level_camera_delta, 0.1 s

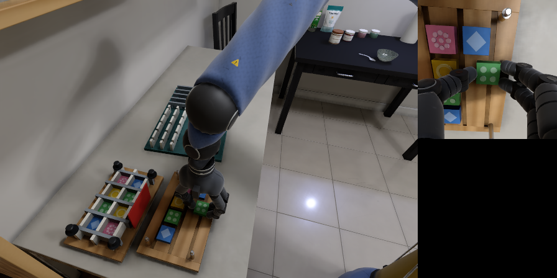R -4 582 322, 0 100 1, 96 0 -26, 35, tips 0 -28 177, 15 29 178, -15 29 178. Base. Camera 623, 2 70 71, 100 -3 0

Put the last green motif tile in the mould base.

R500500500500500500504t500497500i500502500m500502500 B500500500
